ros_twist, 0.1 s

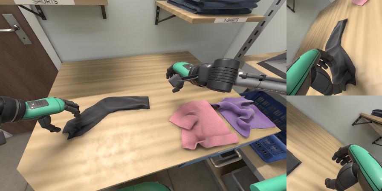R 488 -222 934, 31 1 -95, 95 3 31, 52, tips 15 13 124, 21 80 125, 4 80 125, -13 80 122, -28 83 110. L 421 200 859, 4 -4 -100, -60 80 -6, 55, tips 15 -12 124, 21 -82 125, 4 -82 125, -13 -82 121, -28 -84 109. Base. Head -12 36. Camera 170 -18 1232, 66 -17 -73, -20 -98 4

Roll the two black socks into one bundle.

right_twist: {linear: {x: 0.000, y: 0.000, z: 0.000}, angular: {x: 0.00, y: 0.00, z: 0.00}}
right_gripper: {position: 0.052}
right_thumb: {thumb_x: 0.000, thumb_y: 0.000, thumb_z: 0.000}
right_index: {index_x: 0.000, index_y: 0.000, index_z: 0.000}
right_middle: {middle_x: 0.000, middle_y: 0.000, middle_z: 0.000}
right_ring: {ring_x: 0.000, ring_y: 0.000, ring_z: 0.000}
right_little: {little_x: 0.000, little_y: 0.000, little_z: 0.000}
left_twist: {linear: {x: 0.009, y: -0.007, z: -0.064}, angular: {x: 0.01, y: 0.04, z: -0.04}}
left_gripper: {position: 0.055}
left_thumb: {thumb_x: 0.000, thumb_y: 0.000, thumb_z: 0.000}
left_index: {index_x: 0.000, index_y: 0.000, index_z: 0.000}
left_middle: {middle_x: 0.000, middle_y: 0.000, middle_z: 0.000}
left_ring: {ring_x: 0.000, ring_y: 0.000, ring_z: 0.000}
left_little: {little_x: 0.000, little_y: 0.000, little_z: 0.000}
cmd_vel: {linear: {x: 0.000, y: 0.000}, angular: {z: 0.00}}
head: {pan: 0.00, tilt: 0.00}
